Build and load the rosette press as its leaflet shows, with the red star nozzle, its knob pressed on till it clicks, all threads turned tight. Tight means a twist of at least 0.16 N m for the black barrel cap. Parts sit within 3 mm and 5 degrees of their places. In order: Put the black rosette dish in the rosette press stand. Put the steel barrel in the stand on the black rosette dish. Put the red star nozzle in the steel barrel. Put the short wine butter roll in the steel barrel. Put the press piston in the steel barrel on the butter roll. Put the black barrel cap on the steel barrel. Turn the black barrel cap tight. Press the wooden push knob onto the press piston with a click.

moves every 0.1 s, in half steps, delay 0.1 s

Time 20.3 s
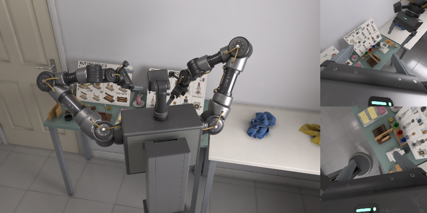C538 R522755597463590524545494589110e599659568 L474721594564550559546537419110e370700555

hold
B500500502
B500500507
B500500515
B500500524
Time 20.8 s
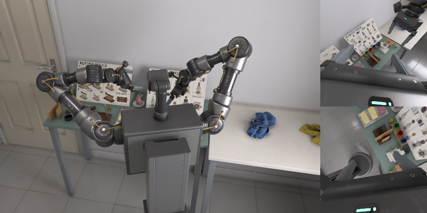C538 R520755597463590523543494590110e598659570 L472721593562550560548537420110e369700552

B500500531
L496500498 B500500538
R498500499 B500500545
R498500499 B500500551
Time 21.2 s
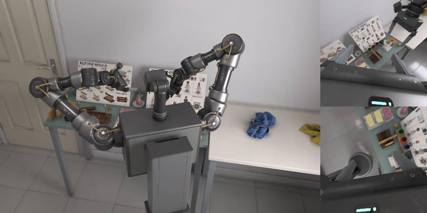C538 R509755598461590519533494594110e589659579 L462721589556550567556537426110e364700537

B500500558
B500500563
R498500499 L498500499 B500500569
B500500572
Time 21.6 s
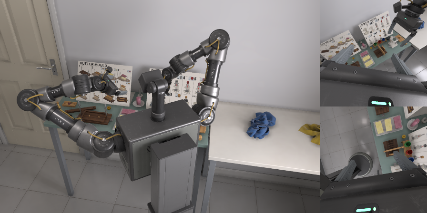C538 R491755596458590512515494599110e573659593 L446721579543550576569537437110e359700510

B500500577
B500500580
B500500582
B500500583
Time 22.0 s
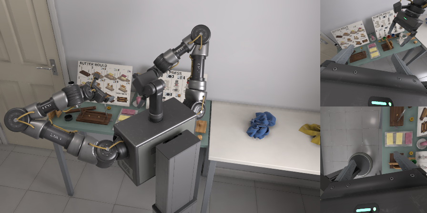C538 R471756591457590503495494600110e556659603 L431721565527550583580537452110e359700484

R500498500 L501498498 B500500587
B500500587
B500500586
R501500498 B500500586
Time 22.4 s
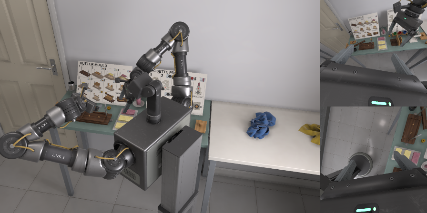C538 R446755577457590491467494594110e521658612 L415721540502550587590537477110e371700439

B500500583
L502500501 B500500582
B500500578
B500500576
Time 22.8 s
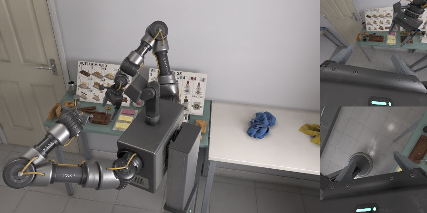C538 R429755560461590481446494584110e493658612 L407721517482550585593537499110e388700408

B500500571
B500500566
B500500560
R501500503 L501500503 B500500554
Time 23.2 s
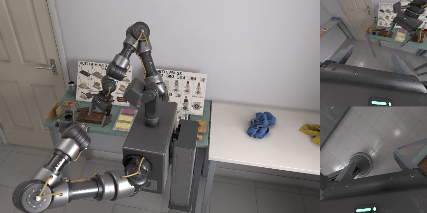C538 R418755543465590474430494572110e471658607 L405721497465550580591537517110e408700387

B500500547
R501500503 B500500540
B500500535
B500500527
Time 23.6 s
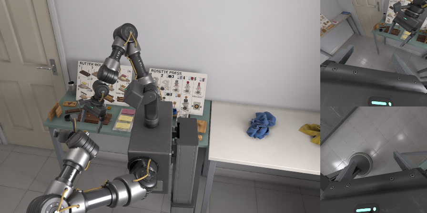C538 R414755532469590469422494562110e458659602 L406721484455550575589537528110e423700375

B500500519
R501500503 L501500503 B500500511
L500500504 B501500503
B506500492
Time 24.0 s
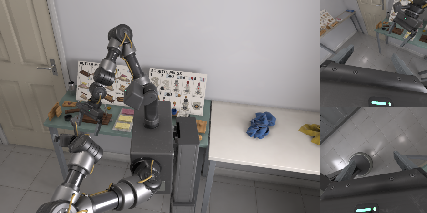C538 R412755529470590468420494559110e454659600 L407721481453550573587537532110e427700372

B515500479
R496500503e507494495 B526499465
Re517486484 L489502504 B535499454
R491504504e520482479 L488504505 B543498445
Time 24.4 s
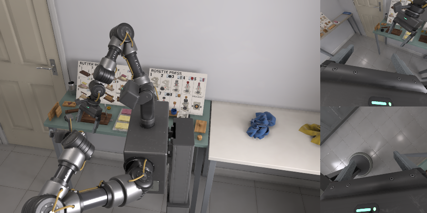C538 R406755538467590471425494566110e455657604 L397721490459549577590537524110e406700381

Re516486481 B549497436
Re513488482 B555496427
L499500506 B558496425
R499500506e506492487 B560496423
